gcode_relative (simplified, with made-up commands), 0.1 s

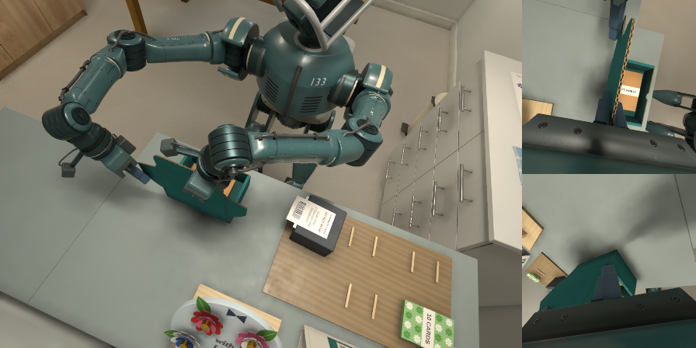R 539 -254 118, -7 46 -88, -36 -84 -41, 0. L 527 -103 191, 0 -38 -92, -100 1 -1, 3. Base. Camera 741 75 741, -47 -9 -88, -37 93 10

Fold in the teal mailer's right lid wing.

T1 G91 G1 X-10.4 Y1.1 Z0.3 A0.3 B-2.5 C-0.6 S0.1
T2 G91 G1 X0.0 Y0.0 Z0.0 A0.0 B0.0 C0.0 S0.0
